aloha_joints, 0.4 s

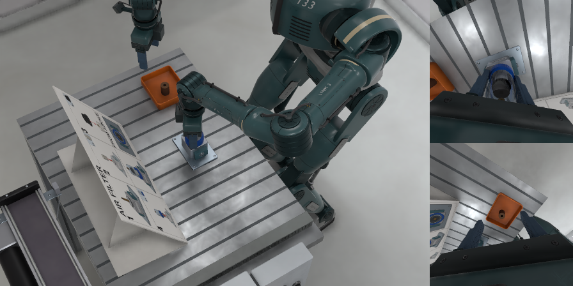R joints 102 47 -103 108 -84 83 107, 439 -191 152, 0 0 -100, -73 -68 -1, 80. L joints 90 24 -104 98 88 -76 -137, 440 59 67, 0 -1 -100, 52 85 -1, 51. Torso joints 358. Base. Camera 922 992 1575, -28 -48 -83, -87 50 0
[1.569, 0.412, -1.817, 1.704, 1.538, -1.321, -2.397, 0.46, 1.775, 0.812, -1.805, 1.888, -1.466, 1.442, 1.875, 0.73, 0.358, 0.000, 0.000, 0.000]

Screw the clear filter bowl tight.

[1.569, 0.412, -1.817, 1.705, 1.538, -1.321, -2.418, 0.60, 1.774, 0.812, -1.805, 1.888, -1.466, 1.442, 1.874, 0.73, 0.358, 0.000, 0.000, 0.000]
